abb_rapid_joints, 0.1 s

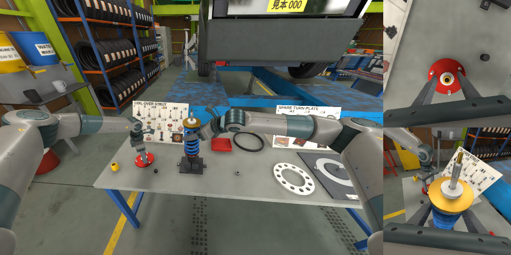R joints 87 38 -91 116 -121 43 36, 655 7 250, 46 63 -62, 81 -58 0, 81. L joints 93 35 -122 77 -80 61 -25, 693 304 23, 0 0 -100, -90 -44 0, 62. Torso joints 685. Base. Head 0 36. Camera 145 0 665, 81 0 -59, 0 -100 0
T_ROB_R: MoveAbsJ [87.3,38.2,-90.7,115.9,-120.7,43.0,35.8], vmax, fine, tool0;
T_ROB_R: g_MoveTo 80.5;
T_ROB_L: MoveAbsJ [93.1,35.4,-122.0,77.3,-80.0,61.2,-25.4], vmax, fine, tool0;
T_ROB_L: g_MoveTo 61.8;
Set_torso [684.6];
Set_base [0.0,0.0,0.0];
Set_head [0.0,35.9];

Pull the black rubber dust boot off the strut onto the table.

T_ROB_R: MoveAbsJ [88.8,38.3,-90.0,116.3,-118.6,43.9,35.4], vmax, fine, tool0;
T_ROB_R: g_MoveTo 66.0;
T_ROB_L: MoveAbsJ [95.2,36.2,-121.6,79.1,-79.7,62.8,-24.7], vmax, fine, tool0;
Set_base [0.0,-0.1,0.0];
